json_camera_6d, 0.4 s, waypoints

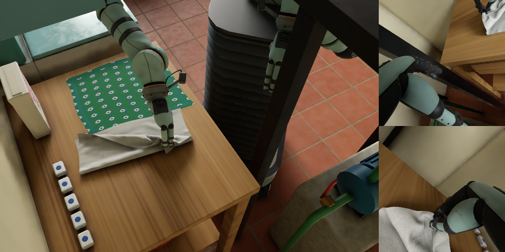R -52 41 867, 8 82 56, 18 54 -82, 0, tips 12 32 105, 16 44 106, 3 40 106. L 206 -131 862, 0 56 83, 28 -79 54, 81, tips 13 10 103, 18 -89 104, 3 -89 105. Camera 783, 0 -56 -83
{"right": {"position": [-0.052, 0.041, 0.867], "rotation": [0.980, -0.165, 0.111, 0.184, 0.545, -0.818], "gripper": 0.000, "thumb": [0.012, 0.032, 0.105], "index": [0.016, 0.044, 0.106], "middle": [0.003, 0.040, 0.106]}, "left": {"position": [0.206, -0.131, 0.862], "rotation": [-0.960, -0.232, 0.159, 0.281, -0.794, 0.540], "gripper": 0.081, "thumb": [0.013, 0.010, 0.103], "index": [0.018, -0.089, 0.104], "middle": [0.003, -0.089, 0.105]}}

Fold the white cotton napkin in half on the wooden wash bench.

{"right": {"position": [-0.051, 0.036, 0.866], "rotation": [0.982, -0.159, 0.102, 0.174, 0.554, -0.814], "gripper": 0.000, "thumb": [0.014, 0.047, 0.099], "index": [0.016, 0.033, 0.101], "middle": [0.003, 0.034, 0.103]}, "left": {"position": [0.206, -0.131, 0.862], "rotation": [-0.960, -0.232, 0.157, 0.281, -0.793, 0.540], "gripper": 0.081, "thumb": [0.013, 0.010, 0.103], "index": [0.018, -0.089, 0.104], "middle": [0.003, -0.089, 0.105]}}
